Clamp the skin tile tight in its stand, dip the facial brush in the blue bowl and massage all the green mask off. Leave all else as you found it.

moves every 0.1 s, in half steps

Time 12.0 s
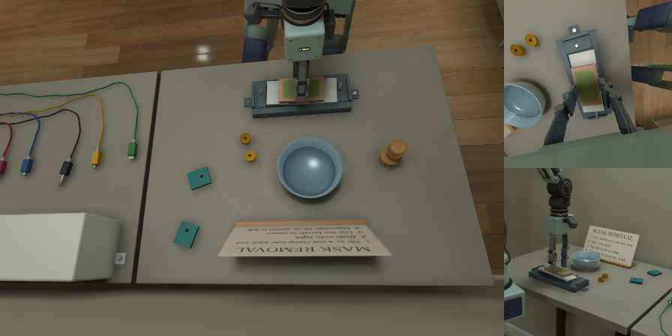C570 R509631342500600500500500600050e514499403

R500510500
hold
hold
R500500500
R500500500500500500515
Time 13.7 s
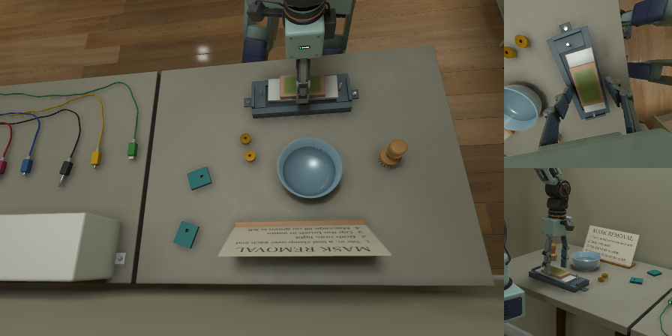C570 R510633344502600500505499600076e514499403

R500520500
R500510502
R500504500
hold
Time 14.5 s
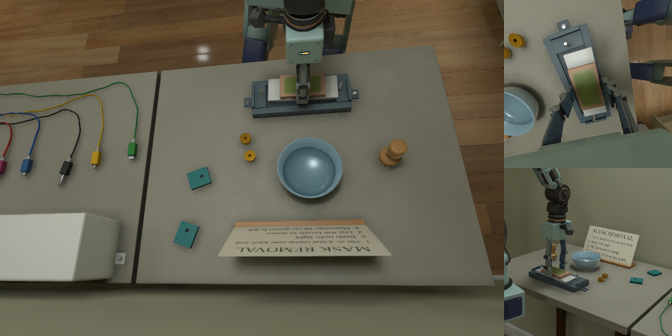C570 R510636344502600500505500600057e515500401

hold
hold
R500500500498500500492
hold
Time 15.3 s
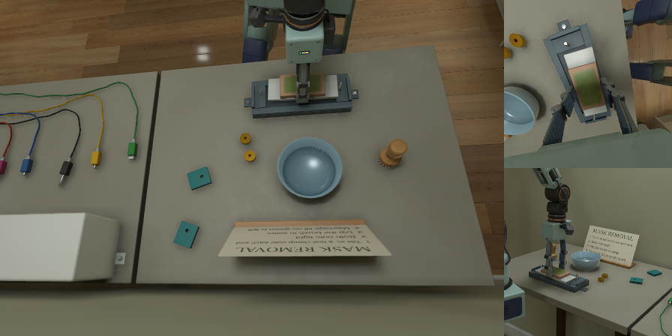C570 R510636344502600500505500600056e515500401

R498496496500498500500
R497492492502496502500
R493492489504496502500
R493496489504496502500
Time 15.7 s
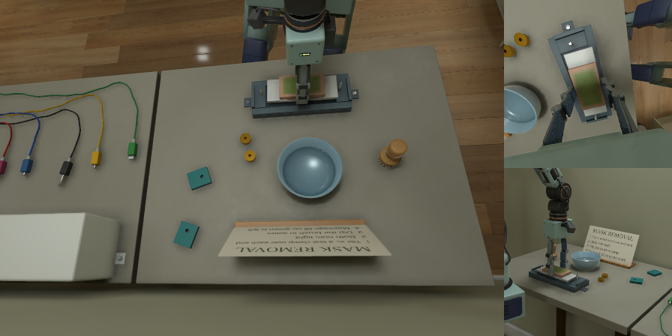C570 R510635343501600502503498600056e515500400

R495496491502496500500
hold
hold
hold
hold
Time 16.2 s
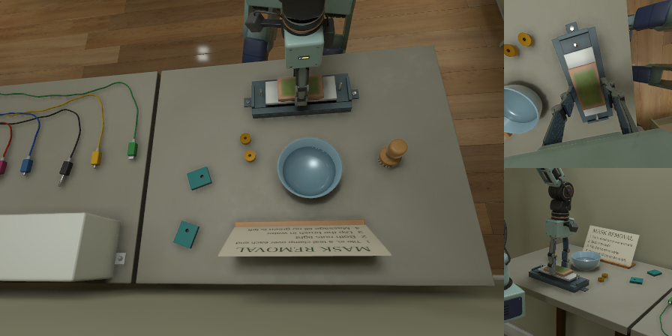C570 R509634342500600502501498600056e516500399

R500504500
R500508498
R500508498
R500508500
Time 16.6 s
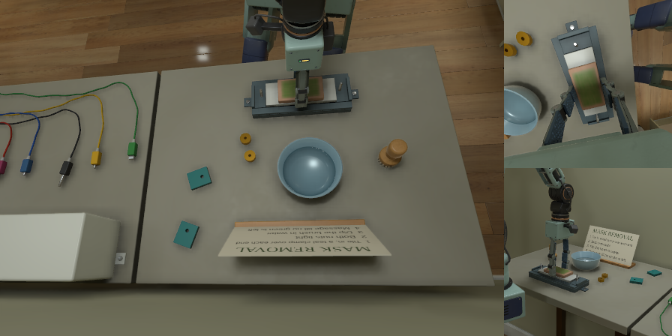C570 R509636341500600503501497600056e516501398

R500510500
R500510500
R500506500
hold
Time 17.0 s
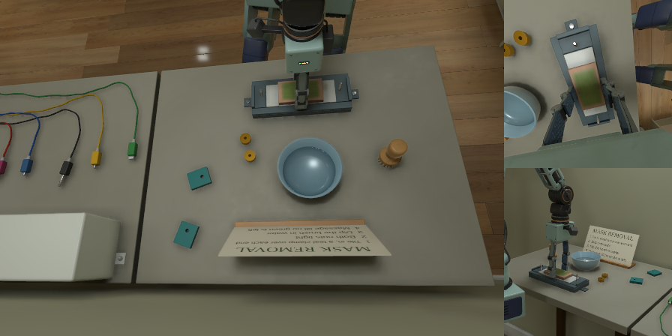C570 R509637341500600502501498600056e517501396

hold
R498502502500500500516
hold
hold
R500502498
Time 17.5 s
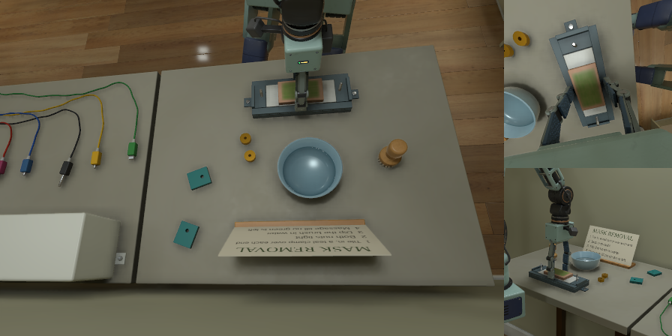C570 R509638342500600502501498600073e516501397

hold
hold
hold
hold
R500486500
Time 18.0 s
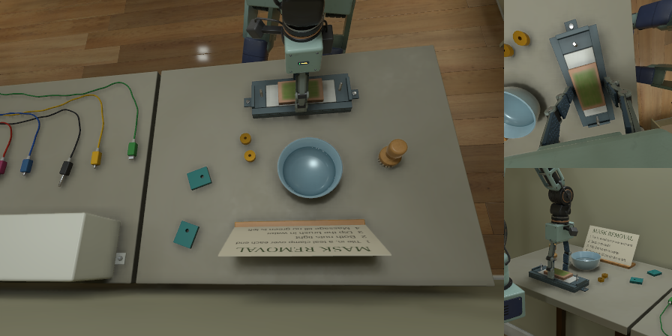C570 R509637341500600502501498600072e517501396

R498468498
R489444487500494500500
R477434471500486500500
R455452447500476498500
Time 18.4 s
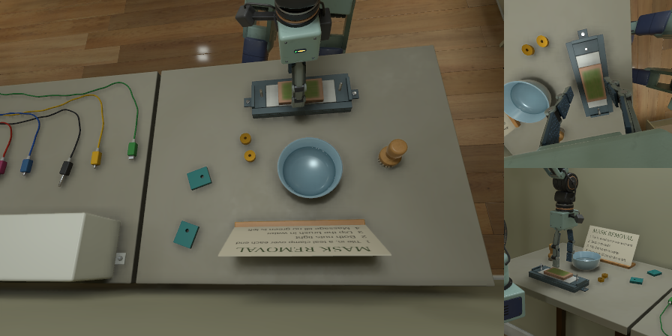C570 R506627338500600502496498600072e513499403

R439484427500466498497
R432502419502462500500
R430504418500462500500
R428504416498462500500
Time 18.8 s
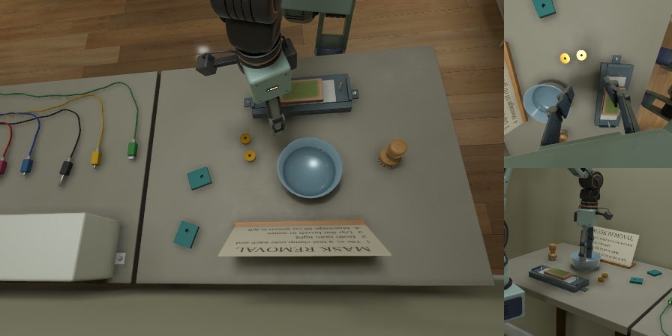C570 R490625319501600503466498594069e513504387

R428506416496462500500
R430506416496462500500
R430506418498462500500
R432506419498462500497
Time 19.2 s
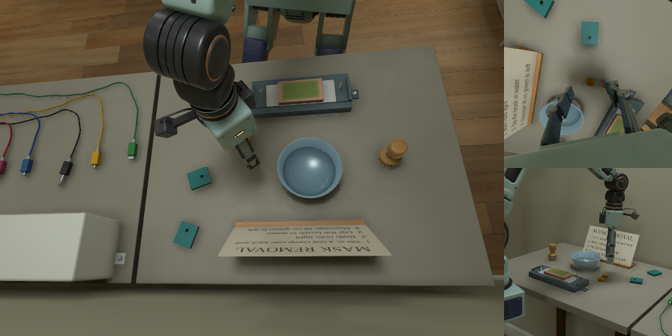C570 R477626303501600502443499582069e507513371

R430504418496462500500
R430504418496462500500
R430504416498462502500
R430506416498462502500
